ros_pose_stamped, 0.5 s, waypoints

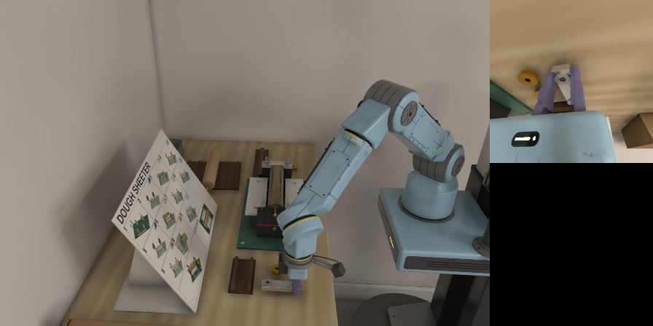R 471 398 24, -1 -1 -100, 0 100 -1, 23. Base. Camera 521 1126 783, 8 -86 -50, -100 -9 -1
pose: {position: {x: 0.4708, y: 0.3982, z: 0.0236}, orientation: {x: 0.000, y: -1.000, z: 0.005, w: 0.004}}
gripper: {position: 0.0230}
base: {forward: 0.0000, left: 0.0000, turn_left: 0.000}

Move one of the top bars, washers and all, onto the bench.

pose: {position: {x: 0.4705, y: 0.3982, z: 0.0109}, orientation: {x: 0.006, y: -1.000, z: 0.000, w: 0.002}}
gripper: {position: 0.0151}
